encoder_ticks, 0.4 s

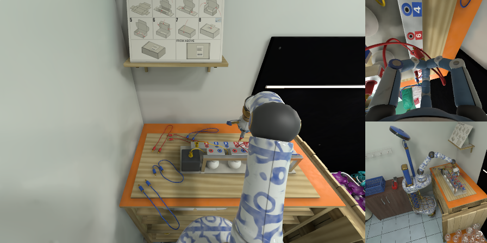R joints 11 33 -8 88 -1 41 13, 619 -194 1028, 28 -18 -94, 82 -47 34, 0, tips 0 -5 133, 7 3 135, -7 3 134. Torso joints 573. Base. Head 0 40. Camera 26 151 1607, 76 0 -64, 0 -100 0
2174,2421,1953,3048,2039,2510,2197,0,0,-5,133,7,3,135,-7,3,134,573,0,0,2048,2049,2505

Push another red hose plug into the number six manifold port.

2179,2447,1957,3074,2049,2450,2200,0,0,3,128,-6,-3,124,4,-3,125,573,0,0,2048,2049,2505
